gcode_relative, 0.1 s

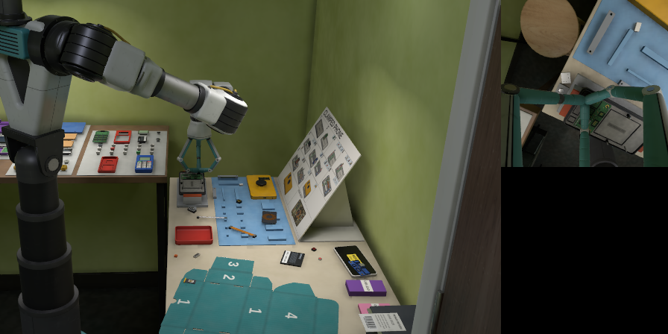R 565 -87 827, 0 0 -100, -76 -65 0, 0, tips 0 -5 168, 5 3 168, -6 4 168. Base. Camera -912 -1261 1677, 77 50 -39, 56 -82 4

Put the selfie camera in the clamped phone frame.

G91 G1 X0.0 Y0.0 Z0.0 A0.0 B0.0 C0.0 S0.2
